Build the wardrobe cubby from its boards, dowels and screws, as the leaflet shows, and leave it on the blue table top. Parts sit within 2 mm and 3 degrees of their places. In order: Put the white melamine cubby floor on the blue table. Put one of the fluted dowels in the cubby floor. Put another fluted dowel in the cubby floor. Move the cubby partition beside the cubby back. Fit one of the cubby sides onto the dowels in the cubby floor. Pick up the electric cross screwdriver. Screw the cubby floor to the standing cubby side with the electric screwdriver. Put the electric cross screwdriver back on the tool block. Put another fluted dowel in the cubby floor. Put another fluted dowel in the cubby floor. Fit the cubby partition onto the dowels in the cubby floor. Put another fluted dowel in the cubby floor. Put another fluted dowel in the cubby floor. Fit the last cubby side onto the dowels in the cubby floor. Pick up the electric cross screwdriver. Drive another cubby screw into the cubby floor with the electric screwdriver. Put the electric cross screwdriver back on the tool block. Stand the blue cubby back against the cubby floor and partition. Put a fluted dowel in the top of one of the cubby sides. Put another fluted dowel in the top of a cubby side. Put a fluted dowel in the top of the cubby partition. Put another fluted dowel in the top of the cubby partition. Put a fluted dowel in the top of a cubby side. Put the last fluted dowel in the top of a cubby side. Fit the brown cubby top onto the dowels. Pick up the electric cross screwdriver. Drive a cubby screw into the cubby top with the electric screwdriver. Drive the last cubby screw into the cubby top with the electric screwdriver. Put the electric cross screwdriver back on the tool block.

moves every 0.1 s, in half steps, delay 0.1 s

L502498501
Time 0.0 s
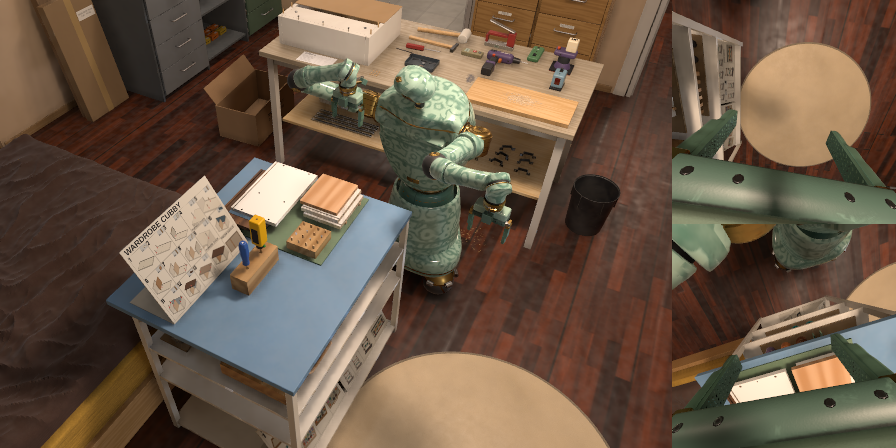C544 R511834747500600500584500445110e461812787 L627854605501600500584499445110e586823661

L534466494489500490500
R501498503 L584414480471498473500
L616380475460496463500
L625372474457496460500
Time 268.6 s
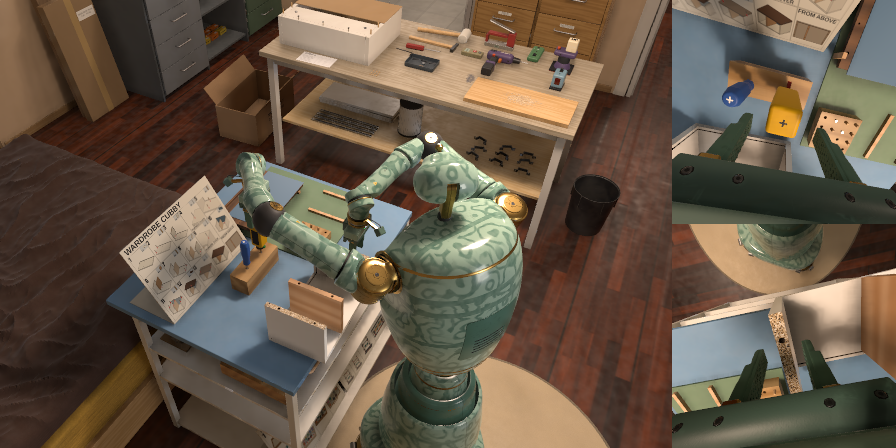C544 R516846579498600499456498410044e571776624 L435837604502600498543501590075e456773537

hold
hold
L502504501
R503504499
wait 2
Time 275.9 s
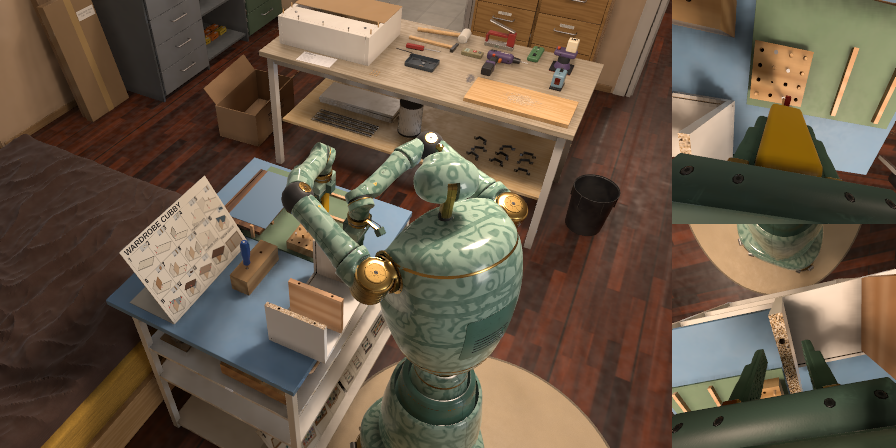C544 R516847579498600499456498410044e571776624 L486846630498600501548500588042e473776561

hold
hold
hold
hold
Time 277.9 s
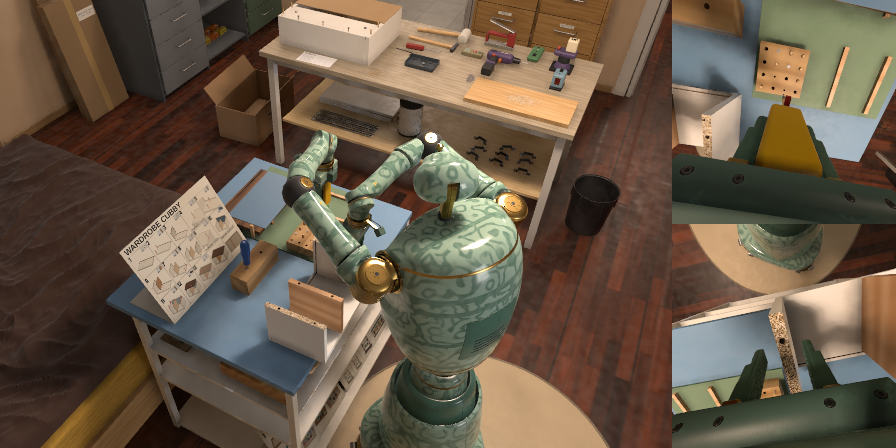C544 R516847579498600499456498410044e571776624 L488833629499600501548500588042e474769559

L464404474499498502500
L451390464
L446396459
L448400451
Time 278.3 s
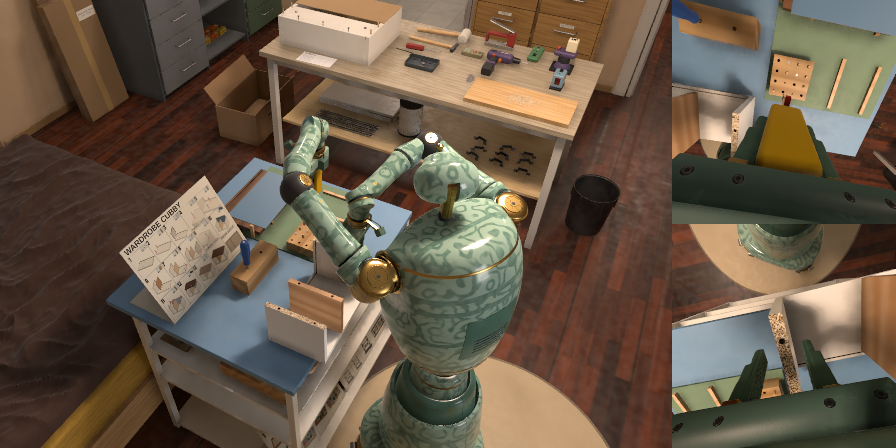C544 R516847579498600499456498410044e571776624 L477811623498600501547500588042e473758550

L457408436
L485438409
L511470388
L529496381e468480390
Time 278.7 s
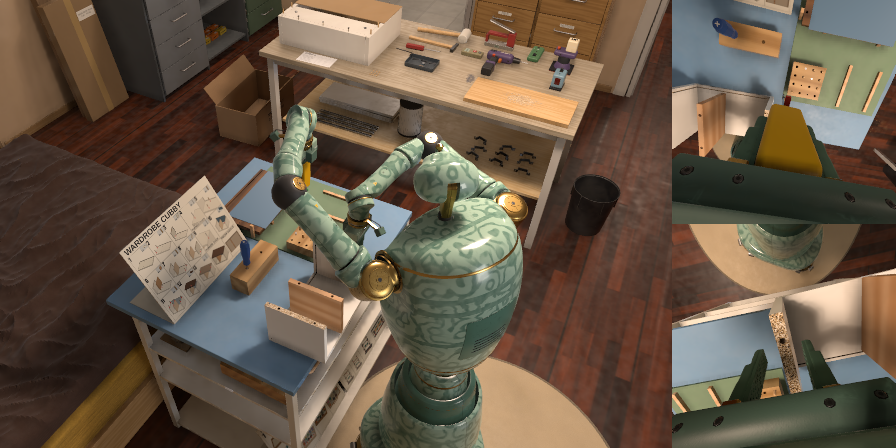C544 R516847579498600499456498410044e571776624 L472798608498600501547500588042e470751538

L540512382e465500395
L544520382498500499500e464518403
L543518390e467526414
L526510430
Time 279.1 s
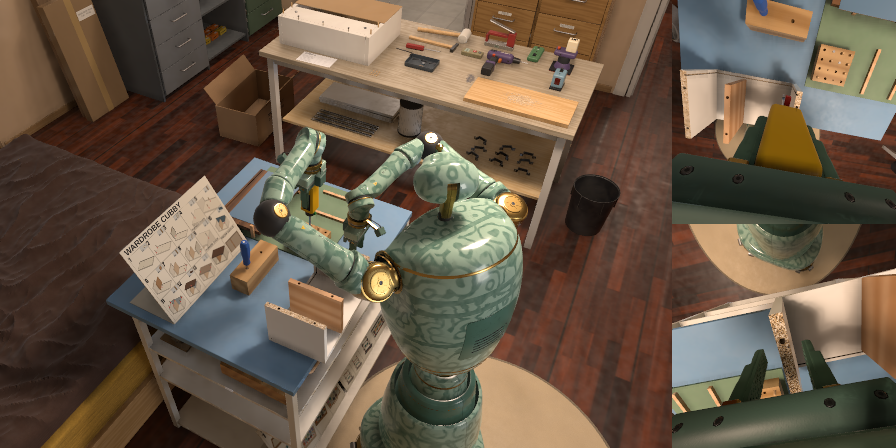C544 R516847579498600499456498410044e572776624 L481800582498600502547499588042e461751515

L509504476
hold
hold
R501500498
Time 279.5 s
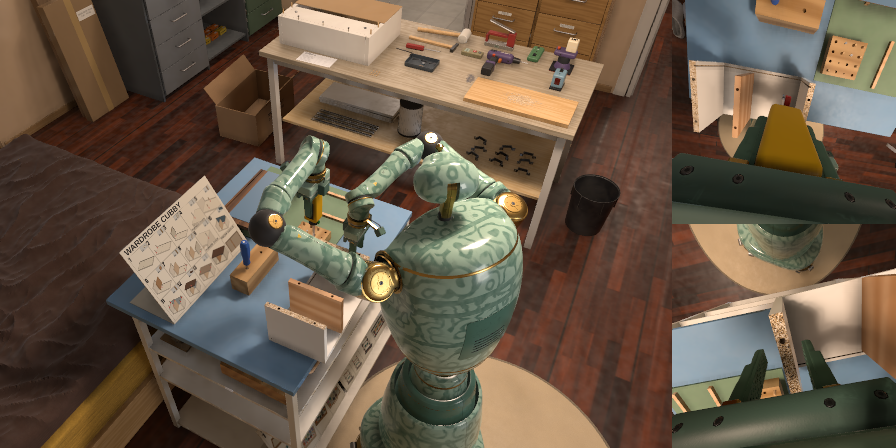C544 R516847579498600499456498410044e571776624 L483801577499600500547500588042e458754509

R502490496502500501500e504482495 L504488497502500501500e497496501
R503476499e507460490 L504472497e495490502
R503462499e509442485 L504460495e499476502
R501452498e512436484 L504450495e503468504
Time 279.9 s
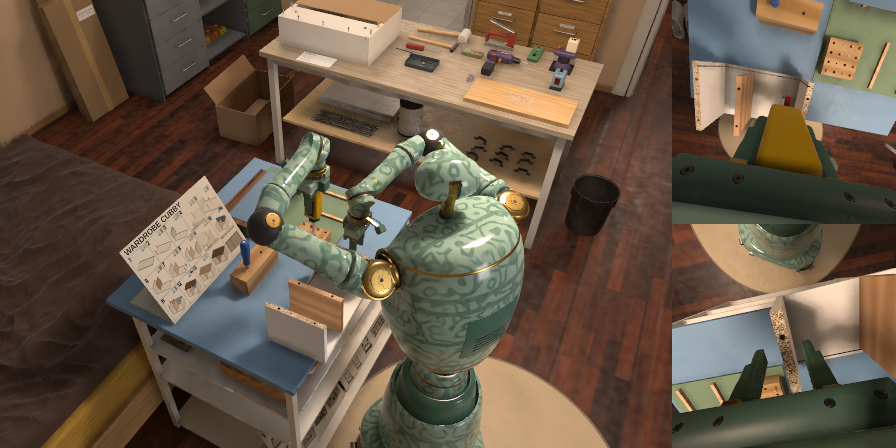C544 R516843579498600500455499410044e572773623 L483797576498600501547500588042e457753509

R503450499e512440484 L503448499e505464503
R503460499e510448487 L502458501e505466503
R500466500e510454489 L502464501e504468502
R500464500e508454488 L500464500e504466502
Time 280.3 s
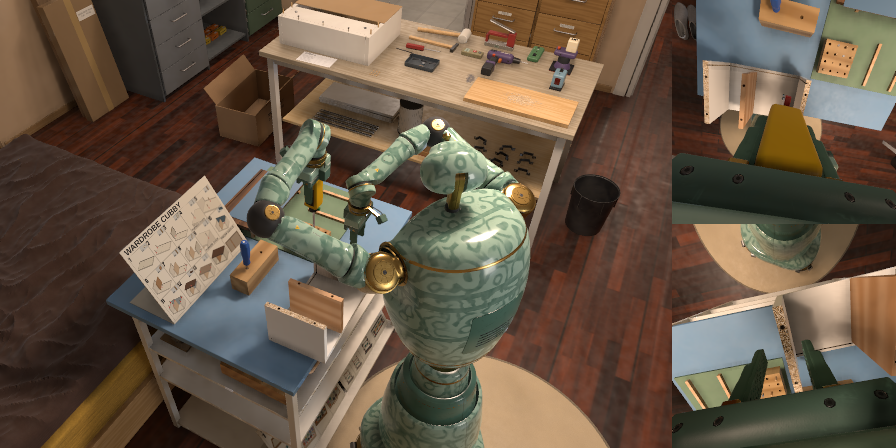C544 R516832579498600500455499410044e574761620 L483786576498600501548500588042e458747509

R501462498e508452488 L500462500e505464503
R502470501e507456490 L502468501e503468504
R501484503e503468493 L501482503e500478504
R500498500e502484496 Le498494504
